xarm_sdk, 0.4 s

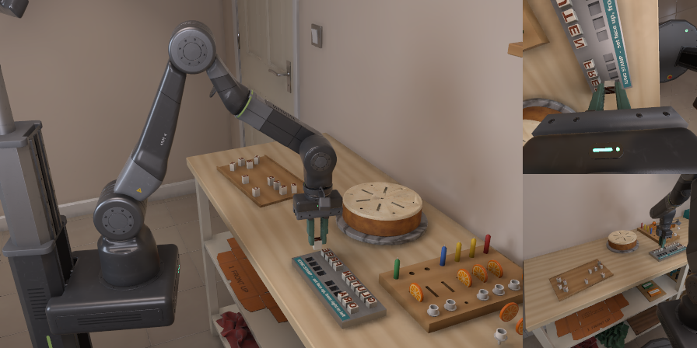R 533 -51 92, 0 1 -100, -100 -10 0, 19. Base. Camera 340 -1179 802, 5 91 -42, 100 -7 -4
arm.set_servo_cartesian([532.8, -50.6, 92.2, 180.0, 0.5, -84.4])
arm.set_gripper_position(148)
base.move(0.0, 0.0, 0.0)

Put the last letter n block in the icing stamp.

arm.set_servo_cartesian([555.4, -153.9, 79.3, 179.8, -0.1, -74.3])
arm.set_gripper_position(94)
